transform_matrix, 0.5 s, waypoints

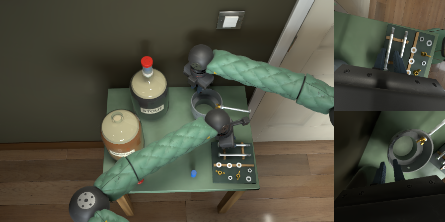R 938 129 148, 0 -1 -100, -80 -59 0, 20. L 717 27 65, -9 -41 -91, -98 21 0, 22. Base. Camera 299 372 1297, 44 -8 -90, -19 -98 0
right matrix: 0.595 -0.804 -0.001 0.938 -0.804 -0.595 -0.006 0.129 0.004 0.004 -1.000 0.148; gripper: 0.020
left matrix: -0.189 -0.978 -0.088 0.717 -0.889 0.208 -0.408 0.027 0.418 0.001 -0.909 0.065; gripper: 0.022
base: 0.000 0.000 0.000

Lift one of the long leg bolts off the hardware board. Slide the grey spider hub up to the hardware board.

right matrix: 0.609 -0.793 0.002 0.939 -0.793 -0.609 0.004 0.133 -0.001 -0.004 -1.000 0.105
left matrix: -0.188 -0.978 -0.092 0.717 -0.886 0.209 -0.414 0.025 0.424 0.004 -0.906 0.027
